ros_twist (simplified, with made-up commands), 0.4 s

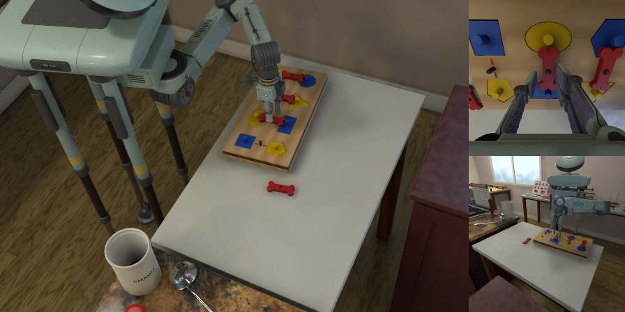R 537 15 91, 0 0 -100, 17 99 0, 32. Base. Camera 849 -1255 1501, -22 59 -78, 97 22 -10

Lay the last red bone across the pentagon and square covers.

twist: {linear: {x: 0.051, y: -0.177, z: 0.039}, angular: {x: 0.00, y: 0.00, z: 0.07}}
gripper: {position: 0.040}
cmd_vel: {linear: {x: 0.000, y: 0.000}, angular: {z: 0.000}}
